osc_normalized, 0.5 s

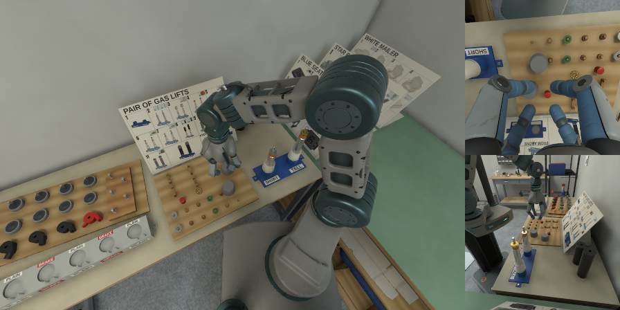R 372 211 171, 0 -1 -100, 36 93 -1, 41, tips 0 -30 157, 30 0 157, 0 30 157, -30 0 157. Base. Head 1 57. Camera 10 163 789, 55 1 -84, 2 -100 0

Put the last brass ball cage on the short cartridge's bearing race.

[-0.184, 0.491, -0.452, 0.001, 0.003, 0.031, 0.49, 0.000, 0.000, 0.000, 0.000, 0.000, 0.000, 0.000, 0.000, 0.000, 0.000, 0.000, 0.000, 0.000, 0.000, 0.000, 0.000, 0.000]
